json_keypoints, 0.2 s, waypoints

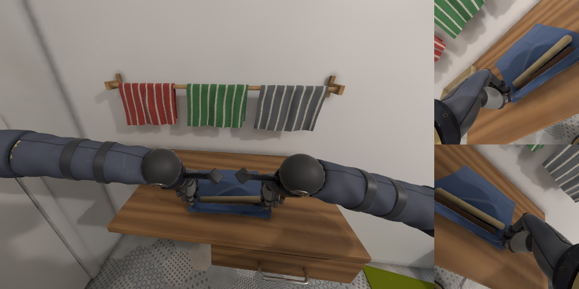R 489 -106 849, 0 0 -100, 100 0 0, 0, tips 15 40 125, 21 50 126, 5 49 126, -13 47 122, -27 49 109. L 486 115 848, 0 0 -100, -100 5 0, 0, tips 15 -41 125, 22 -52 126, 3 -47 124, -13 -47 121, -27 -49 109. Base. Head 5 28. Camera 141 8 1227, 88 8 -47, 9 -100 0
{"right": {"points": [488.2, -106.1, 968.7, 478.5, -105.6, 848.7, 498.5, -105.5, 848.8], "thumb": [14.6, 39.9, 125.5], "index": [21.4, 50.0, 125.6], "middle": [4.7, 49.0, 125.8], "ring": [-12.8, 47.1, 121.7], "little": [-27.4, 48.7, 109.3]}, "left": {"points": [485.8, 114.9, 968.1, 476.1, 115.2, 848.1, 496.1, 114.2, 848.1], "thumb": [14.6, -40.5, 124.7], "index": [22.1, -51.7, 126.1], "middle": [2.5, -46.5, 123.7], "ring": [-12.5, -46.7, 121.2], "little": [-27.2, -49.3, 109.1]}, "base": [0.0, 0.0, 0.000], "head": [0.088, 0.489]}

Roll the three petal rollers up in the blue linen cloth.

{"right": {"points": [496.4, -105.4, 968.6, 486.6, -104.9, 848.6, 506.6, -104.7, 848.6], "thumb": [17.7, 65.4, 115.0], "index": [19.6, 36.0, 119.7], "middle": [4.5, 42.4, 122.1], "ring": [-12.8, 47.8, 121.7], "little": [-27.3, 48.7, 109.3]}, "left": {"points": [493.0, 115.5, 968.0, 483.2, 115.8, 848.0, 503.2, 114.9, 848.0], "thumb": [19.4, -76.9, 105.1], "index": [18.2, -29.1, 114.9], "middle": [4.9, -40.5, 120.2], "ring": [-12.5, -47.5, 122.0], "little": [-27.1, -49.2, 109.1]}}
